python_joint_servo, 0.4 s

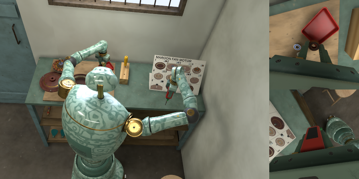R joints 132 54 -110 101 -108 115 -100, 479 -298 297, 1 0 -100, -96 -28 -1, 42. L joints 77 41 -63 71 111 -118 70, 587 329 99, -1 -1 -100, 10 -100 1, 33. Torso joints 294. Base. Camera -551 -440 1547, 58 23 -79, 49 -86 11
right.servo_j([2.302, 0.949, -1.913, 1.769, -1.893, 2.001, -1.745])
right.gripper.move(0.042)
left.servo_j([1.340, 0.714, -1.094, 1.231, 1.930, -2.057, 1.222])
left.gripper.move(0.033)
torso.move(0.294)
base.move(0.000, 0.000, 0.000)

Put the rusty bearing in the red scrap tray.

right.servo_j([2.304, 0.949, -1.912, 1.769, -1.892, 2.004, -1.745])
right.gripper.move(0.032)
left.servo_j([1.373, 0.535, -1.079, 0.899, 1.784, -1.951, 1.088])
left.gripper.move(0.000)
